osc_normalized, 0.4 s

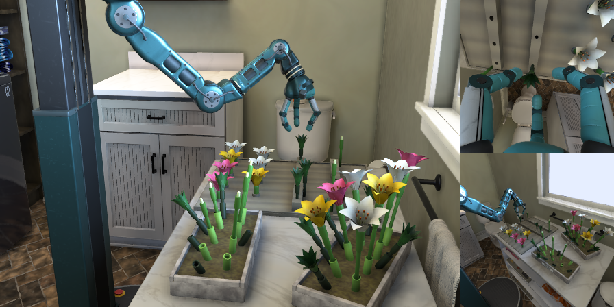R 587 135 162, 2 1 -100, -91 42 -1, 55, tips 0 -36 153, 31 18 152, -31 18 153. Base. Camera 527 -1429 585, -10 94 -32, 99 10 0

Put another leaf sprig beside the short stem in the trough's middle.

[0.070, 0.125, -0.063, -0.011, 0.029, 0.061, 0.25, 0.000, 0.000, 0.000, 0.000, 0.000, 0.000, 0.000, 0.000, 0.000, 0.000, 0.000, 0.000]
